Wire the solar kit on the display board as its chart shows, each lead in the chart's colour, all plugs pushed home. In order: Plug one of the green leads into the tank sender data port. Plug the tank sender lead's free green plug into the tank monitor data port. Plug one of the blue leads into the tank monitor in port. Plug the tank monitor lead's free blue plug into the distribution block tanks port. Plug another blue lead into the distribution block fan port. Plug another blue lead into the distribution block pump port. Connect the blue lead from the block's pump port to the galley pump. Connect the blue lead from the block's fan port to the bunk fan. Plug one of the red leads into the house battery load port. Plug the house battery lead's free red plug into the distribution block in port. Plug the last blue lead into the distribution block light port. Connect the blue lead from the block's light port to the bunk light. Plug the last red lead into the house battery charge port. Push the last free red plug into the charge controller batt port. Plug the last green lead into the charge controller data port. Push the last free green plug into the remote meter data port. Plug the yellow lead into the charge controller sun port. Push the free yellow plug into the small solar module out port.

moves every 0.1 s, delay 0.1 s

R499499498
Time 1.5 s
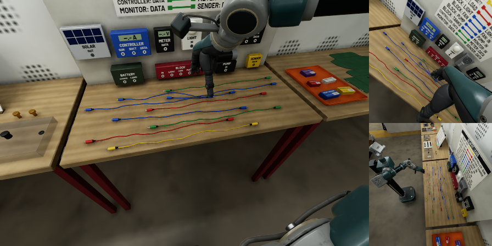C548 R514558347500600501469499595096t515488623i521606624m504606625r487607622l472604602e594498282 E482548

E500490
E500465
E500432
R499500499 E500405
E500394
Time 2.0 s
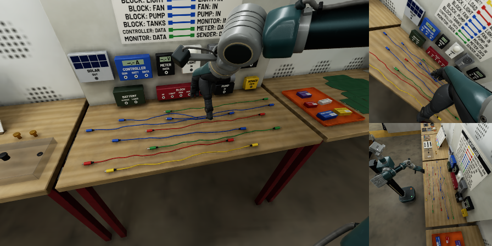C538 R514562344500600501469499595096t515488623i521606624m504606625r487607622l472604602e594502280 E482538

E500403
E500432
hold
hold
hold
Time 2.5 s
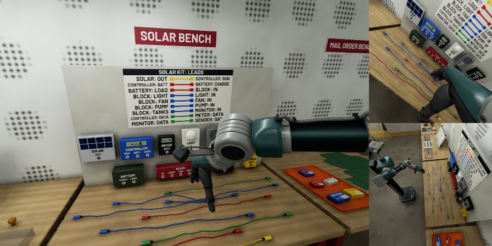C516 R514572341500600501469499595096t515488623i521606624m504606625r487607622l472604602e594512277 E482515

hold
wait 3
E503512
E508539
E514572
E519596
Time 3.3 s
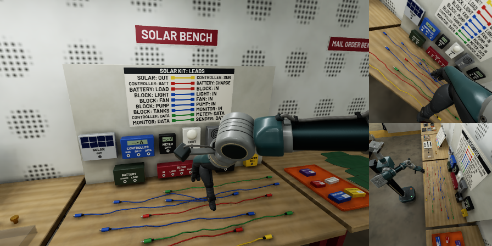C517 R515572341500600501470499595096t515488623i521606624m504606625r487607622l472604602e594511276 E482517

E520601
E517584
hold
hold
hold
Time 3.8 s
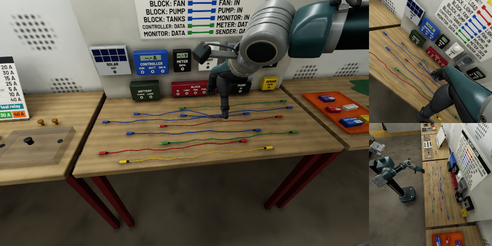C543 R526560344500600501478499598096t515488623i521606624m504606625r487607622l472604602e599500272 E488543

hold
hold
hold
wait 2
B504496499
B509489498
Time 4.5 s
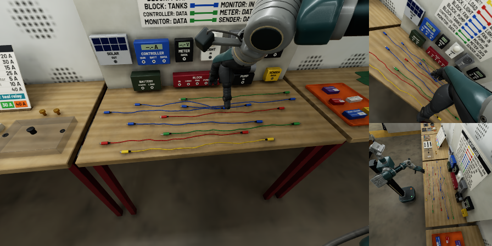C545 R526560344500600501479499598096t515488623i521606624m504606625r487607622l472604602e599499272 E488545

B515481496
B519474495
B524468494
B529463493
B532459492
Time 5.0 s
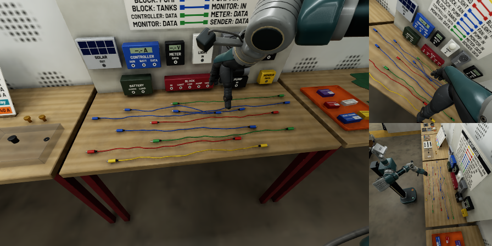C545 R527560344500600501479499598096t515488623i521606624m504606625r487607622l472604602e598500270 E488545

B535455491
B537452490
B539449490
B539448490
B540449490
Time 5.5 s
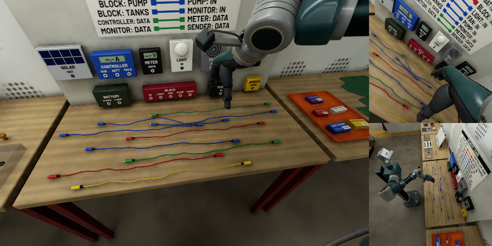C545 R527560344500600501479499598096t515488623i521606624m504606625r487607622l472604602e599500272 E488545

B539450490
B537452491
B535454491
B532458492
B529463492
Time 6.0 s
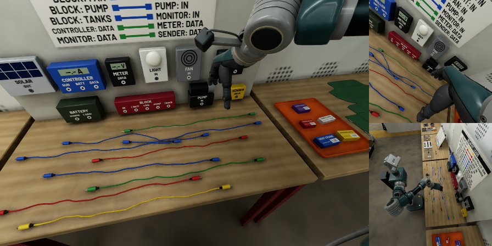C545 R526560344500600501479499598096t515488623i521606624m504606625r487607622l472604602e596499269 E488545

B524469494
B520475495
B515481496
B510488497
hold
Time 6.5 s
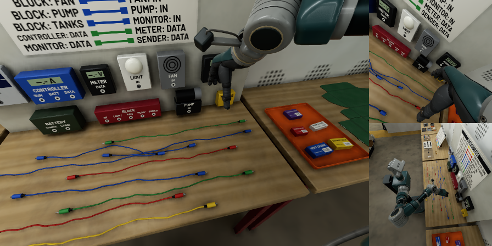C545 R526560344500600501479499598096t515488623i521606624m504606625r487607622l472604602e598499271 E488545

R499499498
hold
hold
hold
R500500500
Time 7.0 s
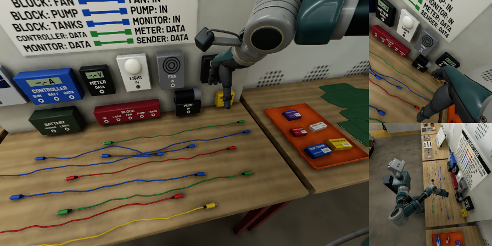C545 R527559344500600501479499598096t515488623i521606624m504606625r487607622l472604602e599499272 E488545

Ri499500500m500495500r500499500
Ri497500500m500471496r500482501l500495503
Ri496500500m501447477r501452490l503467506
Ri495500500m502449460r502439461l507440489
Rm502471457r502459450l507445459
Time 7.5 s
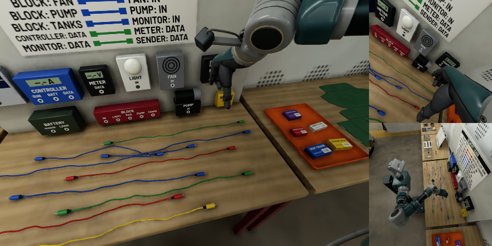C545 R526559344500600501479499598086t515488623i518605624m504572618r488582621l473592608e599499272 E488545

Rm501491473r501485464l502474455
Rm500499490r501498482l501496472
Rm500500497l500501491
Rr500501496l500501497
Rr500500498l500500498
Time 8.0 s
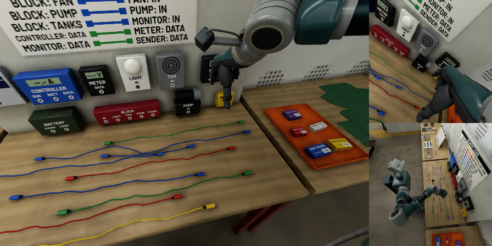C545 R526559344500600501479499598072t515488623i515605624m506544575r490540567l478539561e599499272 E488545

Rr500500499
R500499499
R505499501501501500500
R513497505502502499500
R523496509504504499500
R534495513505506498500
R544495516506508498500e518514486
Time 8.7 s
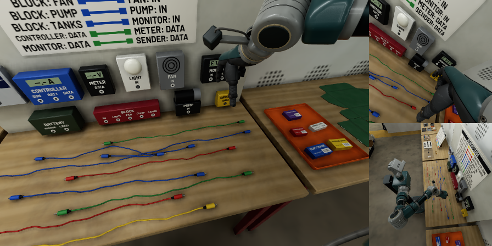C545 R532558347501600504482497598072t515488623i515605624m506544574r490540566l478539559e602501270 E488545

R552496517506509497500e520517483
R560500516506510496500e522523483
R566505514505510496500e523529483
R569511513504511495500
R570519510503511495500
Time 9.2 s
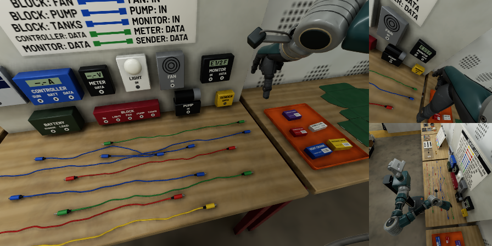C545 R558558355506599512496488599072t515488623i515605624m506544574r490540566l478539559e613512261 E488545

R568529508502510494500
R562538506500509493500e518550494
R552545506498508493500e513552501
R541551507496505492500e508553507
R528555509495502491500e504551512
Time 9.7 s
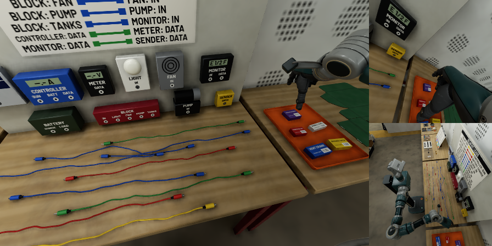C545 R597575361518598512514485598072t515488623i515605624m506544574r490540566l478539559e622536257 E488545

R514556511494500490500e499551518
R501555514494497488500e493547524
R490550518494495487500e488542528
R480542521495493486500e484537531
R473534522496491485500e481529533
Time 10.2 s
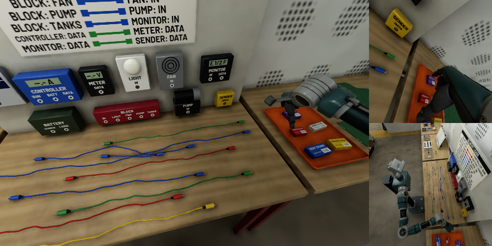C545 R605602367533594503511493599072t515488623i515605624m506544574r490540566l478539559e620562268 E488545

R468526524497490485500e479522533
R465517524498489485500e477517533
R464509523500489484500e477513531
R465503522501490485500e477509529
R468498519501491486500e479504526
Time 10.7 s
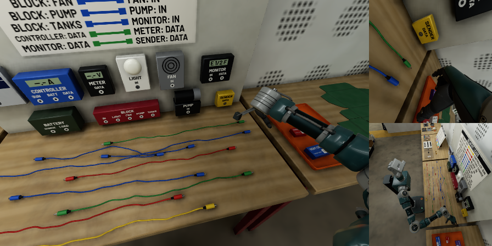C545 R589616381559580506491499600072t515488623i515605624m506544574r490540566l478539559e609574285 E488545

R471495516502492487500e481501522
R475493513502493489500e484500518
R481493510502495492500e487500514
R487495507502497494500e491500509
R492497503501498497500
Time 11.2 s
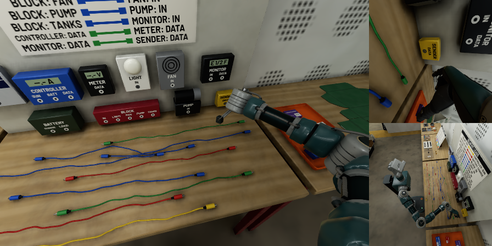C545 R576613390574565516478500598072t515488623i515605624m506544574r490540566l478539559e599574296 E488545

hold
R499498499
hold
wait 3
R499499498
R498498497
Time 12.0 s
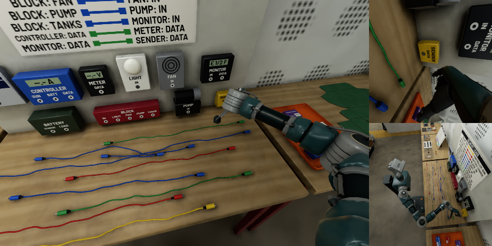C545 R574613392575563518477500597072t515488623i515605624m506544574r490540566l478539559e598574297 E488545

hold
hold
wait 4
R499504499e500504500
R499512499e500512500
R499519499e500520500
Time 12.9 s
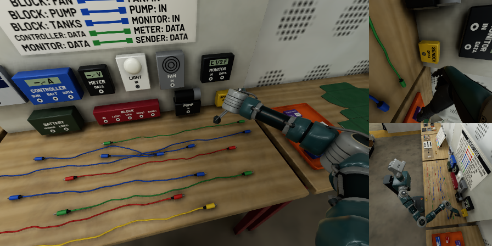C545 R573613391575563518477500597072t515488623i515605624m506544574r490540566l478539559e598574298 E488545

R499522499e500523500
R499522498e500523500
R499517498e500520500
R500509499e500512500
R500501499
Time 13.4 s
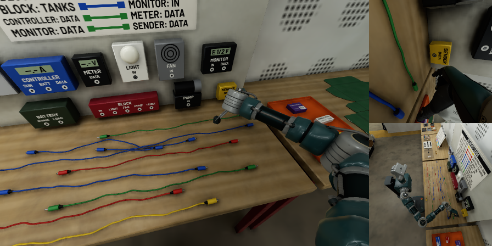C545 R573613391575563518477500597072t515488623i515605624m506544574r490540566l478539559e598574297 E488545

hold
hold
hold
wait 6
R500501499t500502501i500494502
R500502499t500507502i500487502
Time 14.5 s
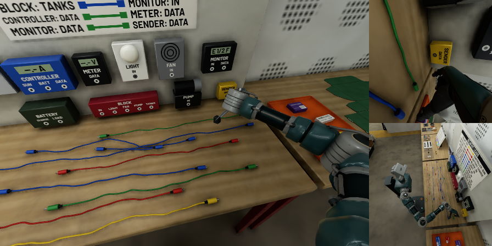C545 R574612391575563518477500597072t515488623i515605624m506544574r490540566l478539559e598574297 E488545

R500502499t500512501i500484498
R500502499t500513500i500489495
R501503499501501499500t500509500i500491488
R501503499i501489485
R500502499500501500500t500502496i501489488
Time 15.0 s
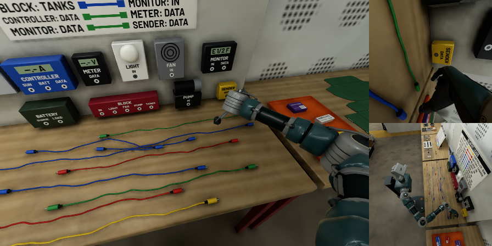C545 R574614391576563518477500597046t515503625i515585619m506544574r490540566l478539559e598575297 E488545

R500502499t500507491i501490495
R500503499t501512483i501494499
R500503499t501511485i501495500
R500503498t501509491i501496500
R500502498500501500500t501508497
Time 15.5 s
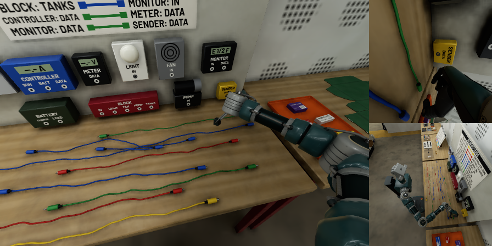C545 R575616392576563517478500598026t516516609i517570608m506544574r490540566l478539559e598575297 E488545

R500502499t500504499i500499500
R500503499t500502500
R500503499t500502500
R500502499t500501500i500498500
R499502499t500504499i500495498m500500498r500501498l501501499
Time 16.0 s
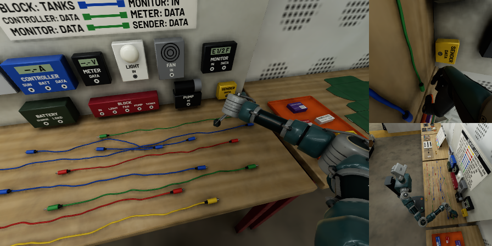C545 R575618391576563516479500598017t517523606i517568608m506544574r490540566l478539559e597576297 E488545

R499503499t500501500i500499500m500499500r500501500l501500500
R499503499t501502500i500502500m500500501r500500501
R500502499m500500501l500500501
R500502498
R500503498
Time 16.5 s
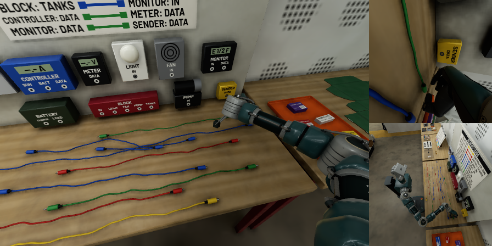C545 R575620392576563516479500598014t517526606i517567607m506543574r490540566l479539559e597577297 E488545

R499503499
R499502499
R499501499
hold
hold
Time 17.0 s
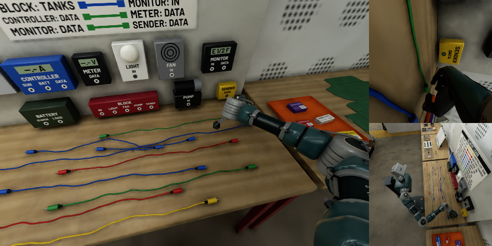C545 R575621391576563516479500598014t518527606i517568607m506543574r490540566l479539560e597577297 E488545

hold
R499500499
R499501499
R499502498
R500503498
R500504499
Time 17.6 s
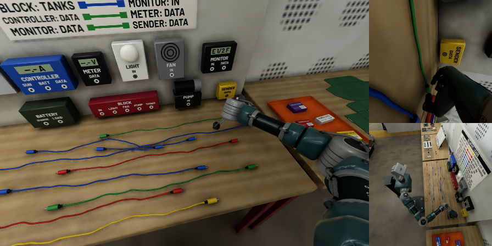C545 R575622391576563516479500598014t518527606i517568607m506543574r490540566l479539560e597578297 E488545

R500504499
R499504499
R499504499
R499504499
R499504499
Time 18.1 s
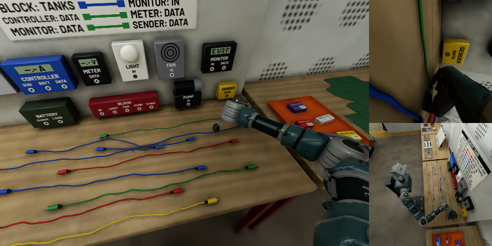C545 R575625392576563516479500598014t517527606i517568607m506543574r490540566l479539560e596579297 E488545

R499506499t500499501
R499499499
Ri500500501
Rt501499501
hold
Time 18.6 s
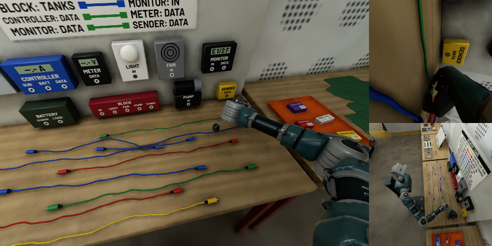C545 R575625392576563516479500598014t516526606i517567607m506543574r490540566l479539560e596579297 E488545

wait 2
Rt501505500i500495500
hold
R499499498i501495500
Ri501495500
Ri501495500
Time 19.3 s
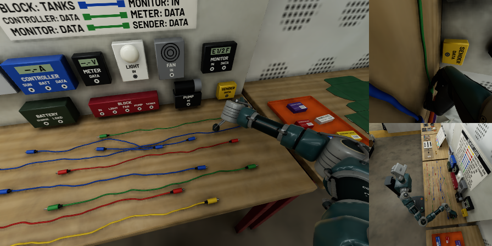C545 R575625391576563516479500598007t517531607i518563608m506543574r490540566l479539560e596579297 E488545

Rt500502500i500495500
Rt500503500i500495500
Rt500504500i500497500
Rt501508496i502491495m500500499r500500498l500500499
Rt502516490i504484489m500500497r500500497l500500497
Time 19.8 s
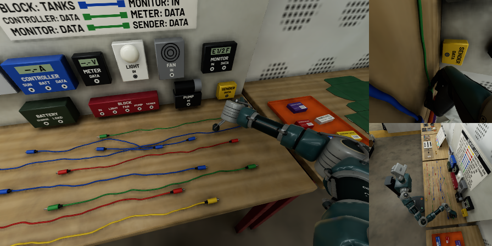C545 R575624391576563516479500598003t517533607i518558609m506543574r490540566l479539560e596579297 E488545

Rt503523484i505478482m500500497r500500497l501500497
Ri505478483m500500497r500500497
Rt503524484i505476482m500500497r500500497l501501498
Ri505476482m500500497r500500497l500500498
Rm500500497r500500497l500500498
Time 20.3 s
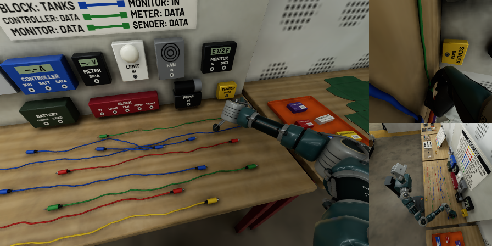C545 R575624391576563516479500598002t518534607i519558609m506543569r490540562l479540556e596579297 E488545

Rm500500497r500500497l500500498
hold
Rm500500497r500501498l500501498
R500495499
R499485498
R499471496t503522485i505477482m500501499r499501499l500501499
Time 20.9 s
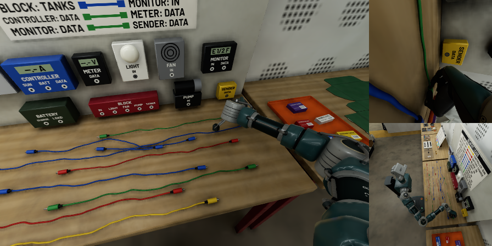C545 R575624391576563516479500598002t518534607i519558609m506543564r490541558l479540552e597579297 E488545

R498461491t502518489i504480487m500501498r499501498l500501498
R498457486t502513492i503484490m500501498r500501498
R497458482500501499500t501510494i502487492m500501498r500501498l500501499
R496461478t501514492i503485490m500501500r500502499
R495464474t501516490i503483488
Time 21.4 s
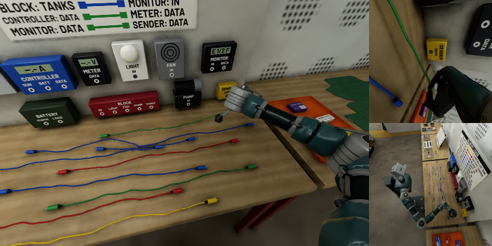C545 R574605386576563516479500598003t518534607i519558609m506545562r490542555l478542550e601573295 E488545

R496469473500500500500t502518489i503481487e511486492
R497475475t503521487i504479484r500500501
R497484482t503523485i504477482
R498493492t503524484i505477481
Rt503522485i505478483
